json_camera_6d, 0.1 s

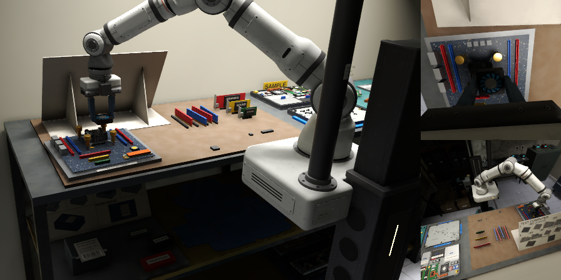R -333 -75 1306, -5 92 39, 83 -18 53, 49. Base. Camera 1430, 6 -92 -39
{"arm": {"position": [-0.333, -0.075, 1.306], "rotation": [-0.560, -0.352, 0.750, 0.827, -0.179, 0.533], "gripper": 0.049}, "base": [0.000, 0.000, 0.000]}

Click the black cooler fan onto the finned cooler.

{"arm": {"position": [-0.350, -0.066, 1.297], "rotation": [-0.553, -0.353, 0.755, 0.832, -0.176, 0.527], "gripper": 0.039}, "base": [0.000, 0.000, 0.000]}
